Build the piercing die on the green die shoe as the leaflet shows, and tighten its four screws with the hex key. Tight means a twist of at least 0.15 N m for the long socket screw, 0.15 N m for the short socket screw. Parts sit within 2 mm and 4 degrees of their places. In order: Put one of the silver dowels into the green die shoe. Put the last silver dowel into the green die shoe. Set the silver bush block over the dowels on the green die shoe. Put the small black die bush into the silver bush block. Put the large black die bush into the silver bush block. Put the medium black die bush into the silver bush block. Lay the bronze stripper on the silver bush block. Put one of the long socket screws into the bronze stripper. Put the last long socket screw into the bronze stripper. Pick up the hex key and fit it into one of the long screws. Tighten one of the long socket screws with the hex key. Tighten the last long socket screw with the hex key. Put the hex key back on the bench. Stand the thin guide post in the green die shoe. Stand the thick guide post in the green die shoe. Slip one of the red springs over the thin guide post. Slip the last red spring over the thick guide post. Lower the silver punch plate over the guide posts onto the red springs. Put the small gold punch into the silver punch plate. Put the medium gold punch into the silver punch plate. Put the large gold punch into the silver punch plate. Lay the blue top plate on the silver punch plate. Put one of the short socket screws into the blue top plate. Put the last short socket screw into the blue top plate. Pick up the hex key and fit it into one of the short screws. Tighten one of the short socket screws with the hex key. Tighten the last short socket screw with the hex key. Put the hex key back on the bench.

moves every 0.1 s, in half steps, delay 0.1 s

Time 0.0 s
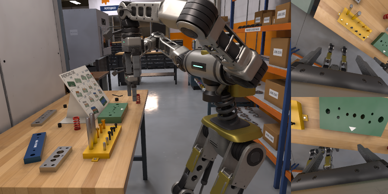C514 R478575542500600500472500596110e518500599 L486528452500600500471500596110e532486397

hold
R500498500 L500502500
R500490500e500490500 Le499494496
R500478500e500478500 Le497486495
R500472500e500470500 Le496480493
R500470500e500468500 Le496480493
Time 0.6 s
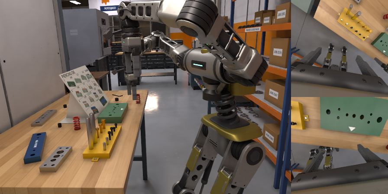C514 R478572542500600500472500596110e518496599 L486528452500600500471500596110e531483397

R500470500e500468500 Le496480493
R500474500e500472500 L500498500e497482495
R500480500e500480500 Le497488497
Re500490500
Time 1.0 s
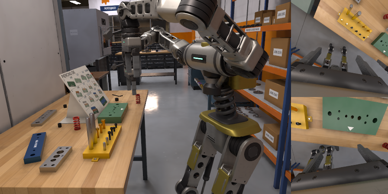C514 R478566542500600500472500596110e518490599 L486528452500600500471500596110e531480395

hold
hold
hold
hold
hold
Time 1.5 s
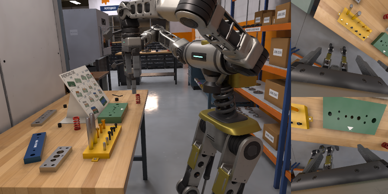C514 R478565542500600500472500596110e518490599 L486528452500600500471500596110e531480395

R500498502
R499498506
R498496509500502500500 L500500500
R496496511500504502500e509496504
R497494513e511494504
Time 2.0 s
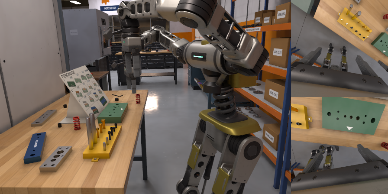C514 R477564544500600500473500596110e519490600 L486528452500600500471500596110e531479395

R500494516502502502500e514498507
R498494521502504502500e516502509
R497492521500504502500e519502510
R497490521500504502500e519504512
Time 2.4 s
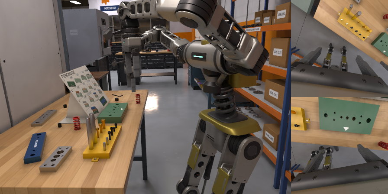C514 R477563548498600501475499597110e523490602 L486528452500600500471500596110e531480395

R499492523500506502500e519506512
R499492525e521506512
R499492525498504500500e523508511
R499494525498506500500
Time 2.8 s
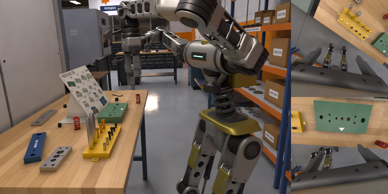C514 R477561553497600501478499598110e527492604 L486528452500600500471500596110e531480395

R501494524498506500500
R503494524498504500500e521518514
R503496522496502501500e521520514
R502498520496502501500e519518510
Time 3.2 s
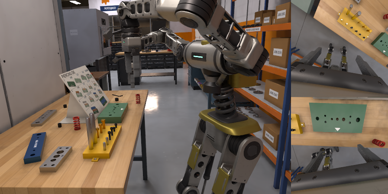C514 R477560558497600498482501598110e532496607 L486528452500600500471500596110e531479395

R504500518496502499500e517522511
R505500513496500499500e515528511
R502500510496500499500e510530510
R502502508496498499500e508530508
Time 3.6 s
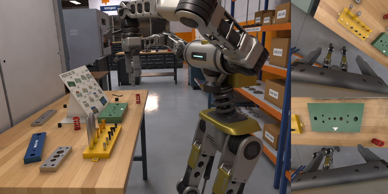C514 R478560561497600495482505598110e536501609 L486528452500600500471500596110e531479395

R503502505494496499500e508530507
R502502502494496499500e508526507
R502502498493494497500e499530504
R499502494495492497500e493532504
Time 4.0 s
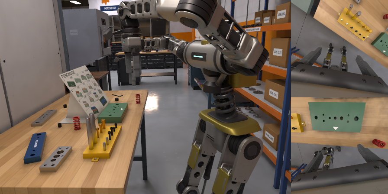C514 R478560562498599490480509598110e537507611 L486528452500600500471500596110e531479395

R499502494496492499500e492530502
R498502492496490499500
R498500490496488499500e490518500
R497498488498488498500e486522501
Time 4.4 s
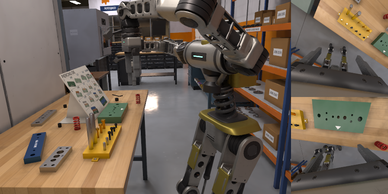C514 R478561560500599486473513595110e535512611 L486528452500600500471500596110e531479395

R495496489498488500500e485518499
R494496489500488500500e485514497
R494496491500488500500e483512496
R494494489502488500500
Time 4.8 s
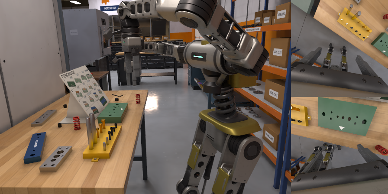C514 R477560558501599485464514592110e532516610 L486528452500600500471500596110e531480395

R494490491502488502500
R494490493502486502500
R495490495504488501500
R493490495504488501500
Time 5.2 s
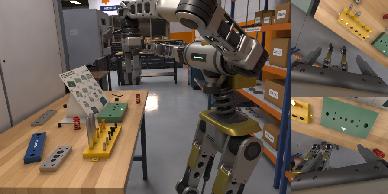C514 R476558556502599487455512589110e528517609 L486528452500600500471500596110e531480396

R493488495504488501500e487496495
R494488499505490503500e489492496
R494488501505492503500e489496496
R496488501506492501500e487500495
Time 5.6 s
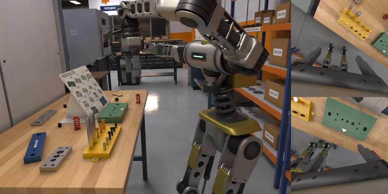C514 R474555556501600491448508585110e525516608 L486528452500600500471500596110e531479395

R494488501506492501500e487500495
R495488503506494501500e489500494
R497490505504496501500e491500496
R497490505504496501500e493500497
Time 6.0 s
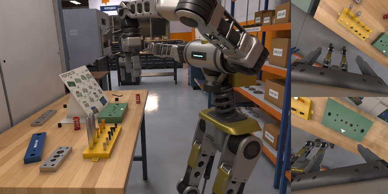C514 R473553556501600495444504583110e523516607 L486528452500600500471500596110e531479395

R497490503504496501500e502472500 Le500500502
R498490502504496501500e502472498
R499490504504496501500e504472499
R499488506504496501500e504476499
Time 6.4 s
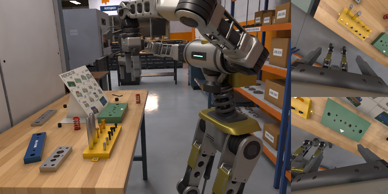C514 R473552556501600498442502581110e522514607 L486529452500600500471500596110e531479395

R498488509e506480501
hold
R500496502502500502500
hold
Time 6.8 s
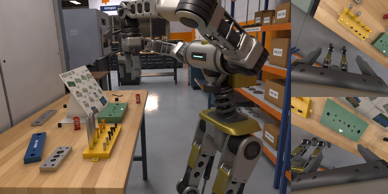C514 R472550557500600499441501580110e523511607 L486528452500600500471500596110e531479395

R500500500
hold
hold
R497502478498500500460 L510506479500502500500
R494504452498498500460 L522512458500506500500
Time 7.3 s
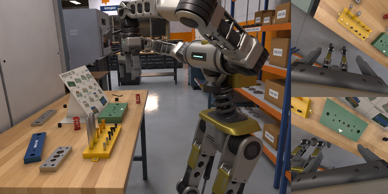C514 R472550557500600500441500581110e522510606 L486528451500600500472500596110e531480394

R490506426498498502460 L532518433500508500500
R488508410497498505460 L542520419500510500500
R486508401497498505460e443448453 L548524410500512500500
R485508395497498503487e438446442 L549526405500512500500
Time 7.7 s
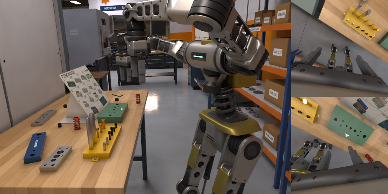C514 R470552540498600498439500580030e511501599 L494532437499600500478500598110e542485379

R484508391495498503500e438452432 L549526405500512498500
R486510388495498505500 L549526405500512498500
R486508390495498505500 L549524405500512498500e584538447
R484508391495498505500 L550526403500512500500e589538456
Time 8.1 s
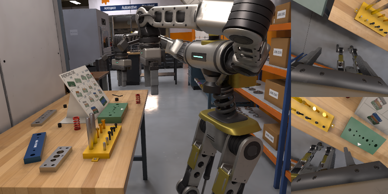C514 R467554517495600496438500579028e497492583 L504538416500600500487499599110e559493366

R484508391495498505500 L549526405498512500500e590542462
R484510391495498505500 L549526405498512498500e588546470
R484508391495498505500 L549526405500512498500
R484508391495498505500 L549524405500512500500
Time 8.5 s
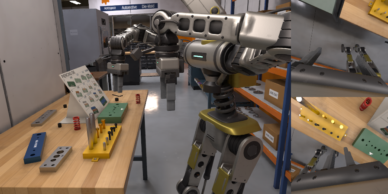C514 R464556494492599494437500578028e488489563 L515544395500600500496500600110e579503359

R484508391495498505500 L546522412498512500500
R484508391495498505500e480502402 L542520421498510500500
R482508391e488504400 L531516438500508498500
R484510391497498505500e492512399 L523512454500506498500
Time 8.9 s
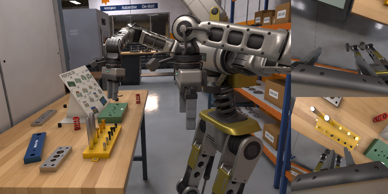C514 R460558470489599491436500577028e483490541 L525549377499600500504500600110e593512358

R484512391495498505500e497522402 L511508477
R483518395495498505500e504526405
R484538409495498505500e505536413 L500500500
R488562425e506546427
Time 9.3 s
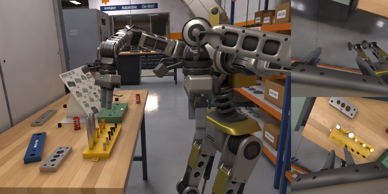C514 R457561447487598488435501576028e483496520 L527550373500600500507500600110e595513358

R492580455e503550450
R494584483498500502500
R496570499
R498548500
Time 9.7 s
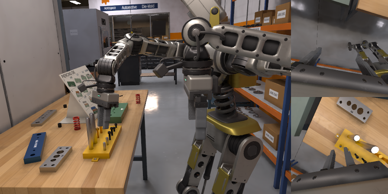C514 R456578439486598487435500576028e483506513 L527550373500600500506500600110e595513358

R498524500
R500508500
hold
hold
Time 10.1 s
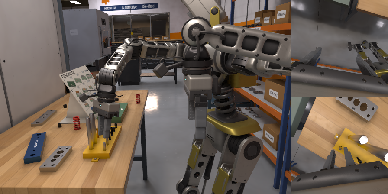C514 R456583439485598487435500576028e483507512 L527550373500600500506500600110e595513358

R498514500
R498528500
R500536500
R500536500
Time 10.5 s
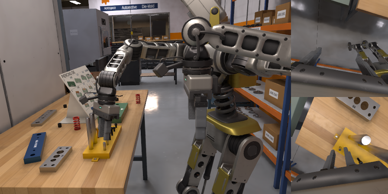C514 R456587439485598487435500576028e483511512 L527550373500600500506500600110e595513358

R500532500
R500526500
R500516500
hold
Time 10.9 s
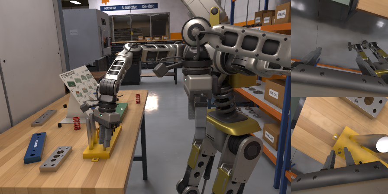C514 R456593439485598487435500576028e483514511 L527550373500600500506500600110e595513358

hold
R500500500500500500472
hold
hold
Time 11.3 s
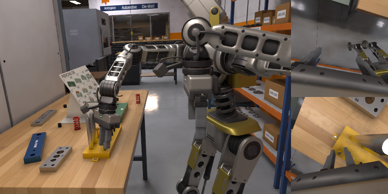C514 R456593439485598487435500576009e483514511 L527550373500600500506500600110e595513358

hold
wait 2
R500480500e502480498
R500460500
R499442506
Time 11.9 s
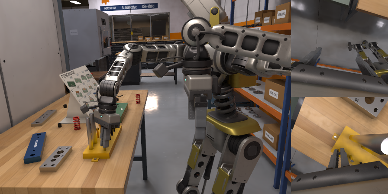C514 R456591439485598487435500576008e483511511 L527550373500600500506500600110e595513358

R500436518
R498438546
R496450573
R494474593e488464593
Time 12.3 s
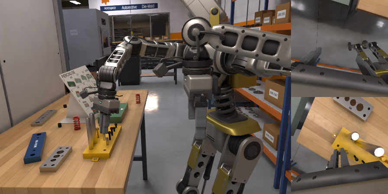C514 R456578446485598487435500576008e481502522 L527550372500600500506500600110e595513358

R496494603e492472596
R497502607e497482599
R497502605e503490598
R495502606e511490596
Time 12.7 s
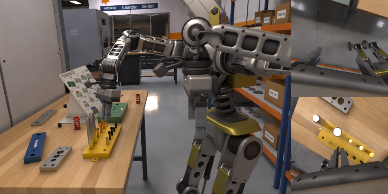C514 R455576468485598486435500576008e480497544 L527550373500600500506500600110e595513358

R497504605
R497504605
R497504605
R495502606e534504591
